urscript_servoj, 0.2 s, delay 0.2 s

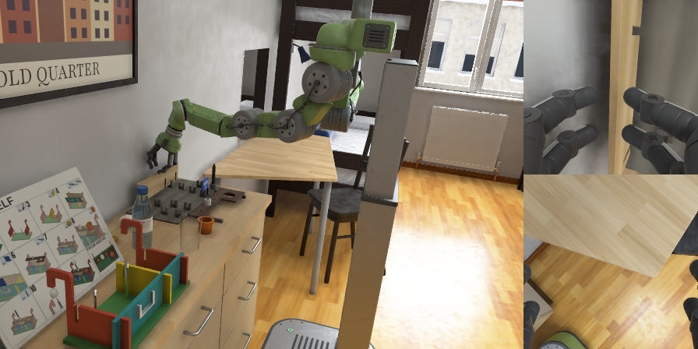R joints 91 -5 82 35 59 -116 88, 161 -723 225, 34 -28 -90, -71 -71 -5, 126, tips 18 -74 147, 18 74 147, -18 74 147, -18 -74 147. L joints -19 32 36 27 18 -87 46, 711 7 124, 38 0 -93, -93 0 -38, 20, tips 18 18 146, 18 -18 147, -18 -18 147, -18 18 147. Torso joints 762. Base. Camera -92 1504 686, 24 -92 -32, -96 -28 9
servoj([1.5874, -0.0942, 1.4341, 0.6131, 1.0324, -2.0244, 1.5387]) # right
rq_move(0) # right
set_thumb([0.018, -0.074, 0.147]) # right
set_index([0.018, 0.074, 0.147]) # right
set_middle([-0.018, 0.074, 0.147]) # right
set_ring([-0.018, -0.074, 0.147]) # right
servoj([-0.3382, 0.5564, 0.6279, 0.4661, 0.3177, -1.5209, 0.7977]) # left
rq_move(215) # left
set_thumb([0.018, 0.018, 0.146]) # left
set_index([0.018, -0.018, 0.147]) # left
set_middle([-0.018, -0.018, 0.147]) # left
set_ring([-0.018, 0.018, 0.147]) # left
set_torso([0.762])
set_base([0.000, 0.000, 0.0000])

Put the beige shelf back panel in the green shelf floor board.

servoj([1.5879, -0.0950, 1.4346, 0.6131, 1.0332, -2.0251, 1.5385]) # right
servoj([-0.3473, 0.6022, 0.5765, 0.4448, 0.2859, -1.4739, 0.7931]) # left
rq_move(214) # left
set_base([0.000, 0.000, -0.0003])
